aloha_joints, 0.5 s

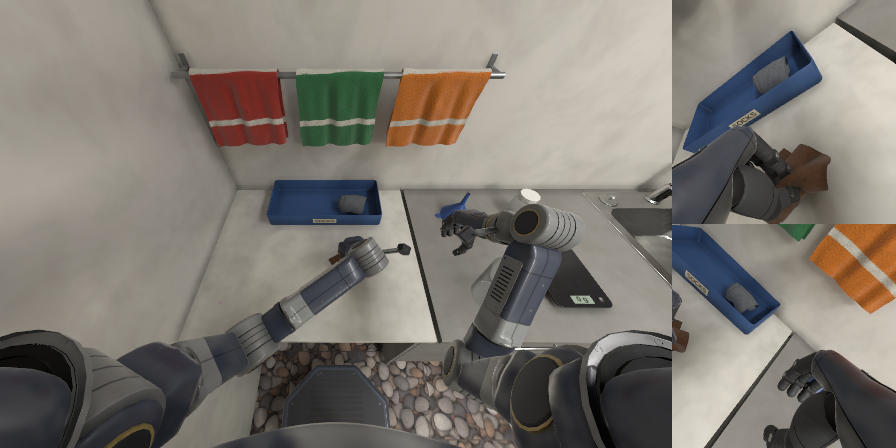R joints 37 21 -11 117 24 -104 -20, 435 -305 490, 0 0 -100, 99 14 0, 43, tips 15 18 124, 21 75 125, 4 76 125, -13 76 122, -28 78 109. L joints -22 27 -34 80 -16 -88 64, 456 -68 346, -5 -1 -100, -98 -18 5, 2, tips 16 -34 125, 20 -52 126, 5 -51 126, -12 -48 122, -28 -49 109. Torso joints 752. Base. Head 0 52. Camera 108 -1 984, 62 0 -79, 0 -100 0
[-0.390, 0.467, -0.598, 1.400, -0.286, -1.532, 1.122, 0.02, 0.016, -0.034, 0.125, 0.020, -0.052, 0.126, 0.005, -0.051, 0.126, -0.012, -0.048, 0.122, -0.028, -0.049, 0.109, 0.645, 0.364, -0.195, 2.048, 0.419, -1.814, -0.357, 0.44, 0.015, 0.018, 0.124, 0.021, 0.075, 0.125, 0.004, 0.076, 0.125, -0.013, 0.076, 0.122, -0.028, 0.078, 0.109, 0.752, 0.000, 0.000, 0.000, 0.001, 0.906]

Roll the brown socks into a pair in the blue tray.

[-0.377, 0.671, -0.436, 1.148, 0.001, -1.602, 1.023, 0.00, 0.019, -0.069, 0.109, 0.019, -0.033, 0.117, 0.005, -0.040, 0.120, -0.012, -0.048, 0.122, -0.027, -0.050, 0.109, 0.645, 0.363, -0.195, 2.049, 0.419, -1.815, -0.357, 0.44, 0.015, 0.018, 0.124, 0.021, 0.075, 0.125, 0.004, 0.076, 0.125, -0.013, 0.076, 0.122, -0.028, 0.078, 0.109, 0.752, 0.000, 0.000, 0.000, 0.001, 0.906]
